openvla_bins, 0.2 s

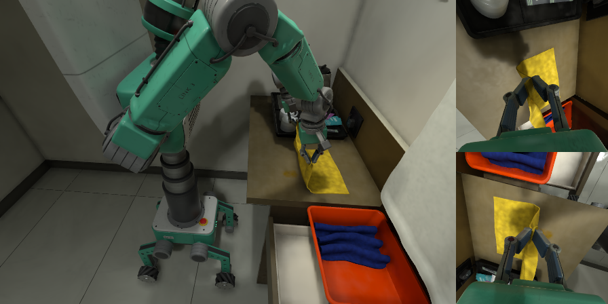R 273 24 736, 19 76 62, -98 9 19, 5. L 285 -110 895, 42 72 56, 91 -27 -33, 3. Base. Camera 1400, -1 -77 -64

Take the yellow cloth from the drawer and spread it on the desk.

105 144 144 130 123 134 0 105 143 143 128 128 128 0 128 128 128
